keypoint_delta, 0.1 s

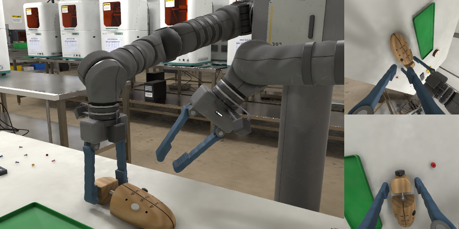R -145 330 667, -1 100 -1, 56 1 83, 78. L -4 251 641, -64 77 4, -75 -62 -23, 30. Camera 1160, 0 24 97, 100 0 0

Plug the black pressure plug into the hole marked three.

R500500500 L523478489502500502502500502
